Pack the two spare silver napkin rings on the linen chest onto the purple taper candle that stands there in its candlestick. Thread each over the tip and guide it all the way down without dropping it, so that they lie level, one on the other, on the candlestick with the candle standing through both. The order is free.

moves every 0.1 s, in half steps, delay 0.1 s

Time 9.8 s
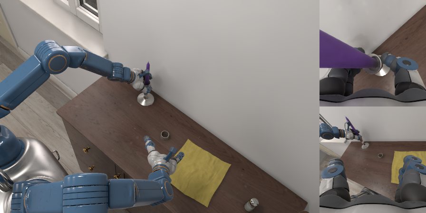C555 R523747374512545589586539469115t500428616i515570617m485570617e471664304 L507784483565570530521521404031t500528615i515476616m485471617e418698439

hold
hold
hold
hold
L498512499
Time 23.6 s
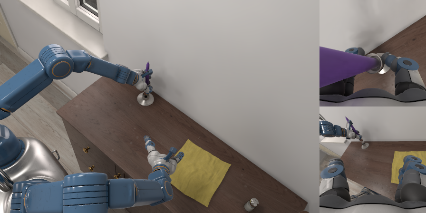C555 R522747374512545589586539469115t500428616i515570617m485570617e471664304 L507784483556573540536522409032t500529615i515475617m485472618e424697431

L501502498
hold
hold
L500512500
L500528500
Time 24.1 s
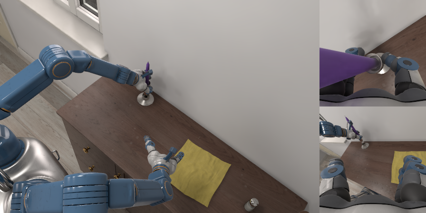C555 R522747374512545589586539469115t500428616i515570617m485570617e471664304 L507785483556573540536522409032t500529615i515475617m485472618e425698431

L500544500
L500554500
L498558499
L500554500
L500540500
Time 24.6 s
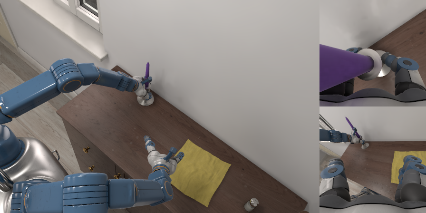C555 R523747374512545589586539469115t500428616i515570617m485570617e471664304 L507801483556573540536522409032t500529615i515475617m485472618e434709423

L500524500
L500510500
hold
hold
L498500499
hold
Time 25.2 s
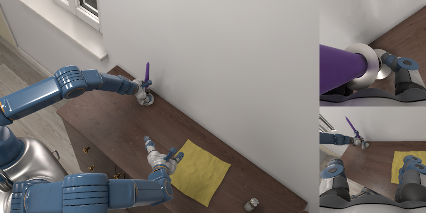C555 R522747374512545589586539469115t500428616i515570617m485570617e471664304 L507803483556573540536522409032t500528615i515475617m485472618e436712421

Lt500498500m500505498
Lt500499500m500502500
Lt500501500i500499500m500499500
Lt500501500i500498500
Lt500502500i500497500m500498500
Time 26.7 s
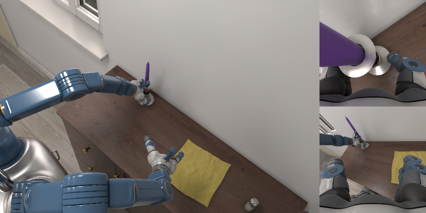C555 R523747374512545589586539469115t500428616i515570617m485570617e471664304 L503802480556573540536522409061t500543616i515460617m485459617e438709414

L441472458i500497500
L434464454
L432456453
L436450454
L446450460
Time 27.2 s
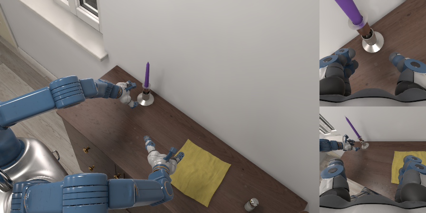C555 R523747374512545589586539469115t500428616i515570617m485570617e471664304 L484790467556573540537522409065t500545616i515457617m485457617e438695397

L458456468
L471466479
L483476488
L493488495
hold
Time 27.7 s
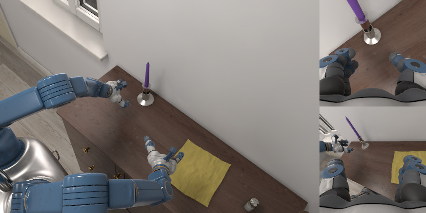C555 R523747374512545589586539469115t500428616i515570617m485570617e471664304 L479783463556573540536522409065t500545616i515457617m485457617e434686392

L500500500
hold
hold
hold
L500498500
L500496500
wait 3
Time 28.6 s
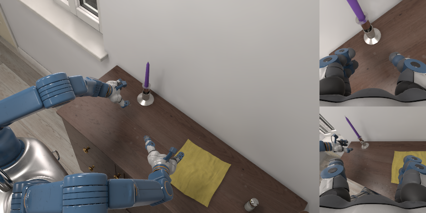C555 R522747374512545589586539469115t500428616i515570617m485570617e471664304 L479783463556573540536522409065t500545616i515457617m485457617e434686392

hold
hold
hold
hold
L500500500
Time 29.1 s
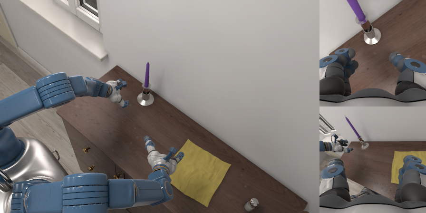C555 R523747374512545589586539469115t500428616i515570617m485570617e471664304 L479783463556573540536522409065t500545616i515457617m485457617e434686392

hold
hold
hold
hold
hold
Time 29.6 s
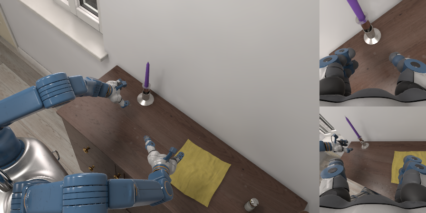C555 R523747374512545589586539469115t500428616i515570617m485570617e471664304 L479783463556573540536522409065t500545616i515457617m485457617e434686392

done
